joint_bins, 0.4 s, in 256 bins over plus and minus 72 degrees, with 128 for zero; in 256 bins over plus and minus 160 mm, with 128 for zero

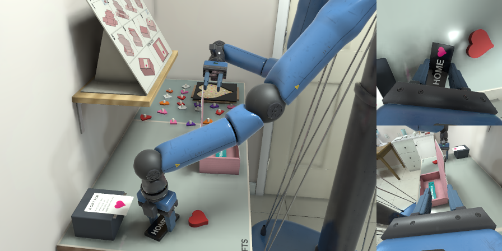R joints 27 0 101 69 -113 90, 424 -178 209, 12 91 -40, 99 -11 4, 40. L joints 21 34 40 8 -83 42, 554 367 15, -9 -19 -98, -91 42 0, 48. Torso joints 771. Base. Camera 443 1093 704, 5 -88 -47, -100 -6 1

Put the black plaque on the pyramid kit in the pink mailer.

128 128 128 128 128 128 109 130 119 153 128 113 129 102 128 128 128 128
